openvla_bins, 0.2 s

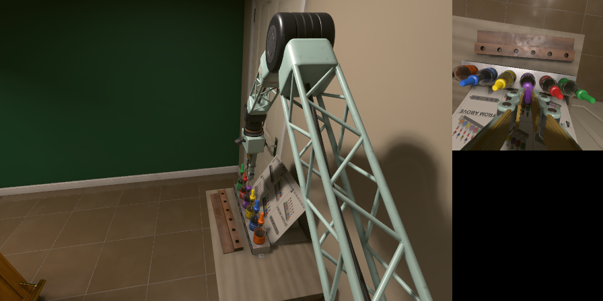R 124 122 1116, 0 85 52, -16 -52 84, 14. Base. Camera 967, 0 -85 -52

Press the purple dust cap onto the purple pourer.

128 133 131 128 128 128 0 128 128 128
